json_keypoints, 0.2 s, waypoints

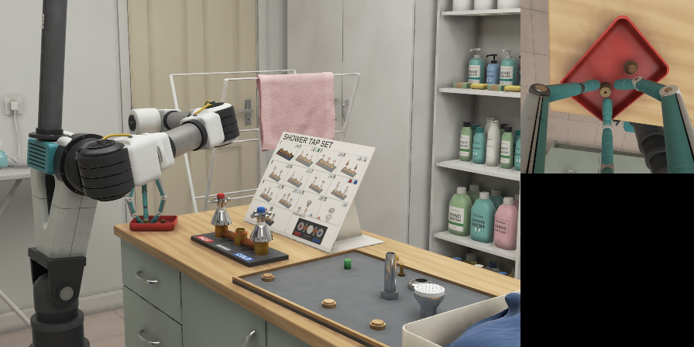R 391 284 905, 0 0 -100, -40 -92 0, 24, tips 0 -19 199, 16 9 199, -16 9 199. Base. Camera -575 -1607 1430, 58 79 -18, 81 -59 -1
{"arm": {"points": [391.8, 283.8, 1024.7, 400.0, 304.3, 904.7, 382.6, 264.1, 904.6], "thumb": [0.0, -18.8, 199.3], "index": [15.6, 8.7, 199.4], "middle": [-15.7, 9.2, 199.1]}, "base": [0.0, 0.0, 0.000]}

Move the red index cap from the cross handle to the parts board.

{"arm": {"points": [391.5, 283.4, 1032.8, 399.7, 304.0, 912.8, 382.2, 263.6, 912.7], "thumb": [0.0, -18.1, 199.3], "index": [15.0, 8.5, 199.3], "middle": [-15.9, 9.0, 199.0]}, "base": [0.1, 0.0, 0.000]}
